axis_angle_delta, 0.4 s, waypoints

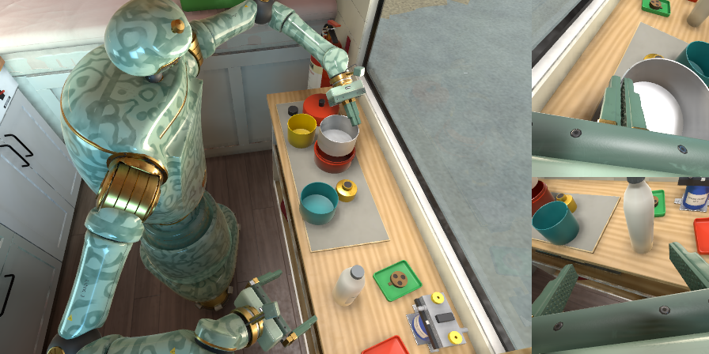R 444 -374 185, 65 54 -53, 64 -77 0, 110. L 633 184 166, 37 -75 -55, -89 -45 0, 3. Base. Camera 419 -558 901, -6 57 -82, 100 7 -3

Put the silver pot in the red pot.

right position: 0.0 0.0 0.0
left position: 0.0 -0.2 -2.6; rotation: 0.39 -0.92 -0.02 1.3; gripper: 0.0
base: 0.0 0.0 0.0
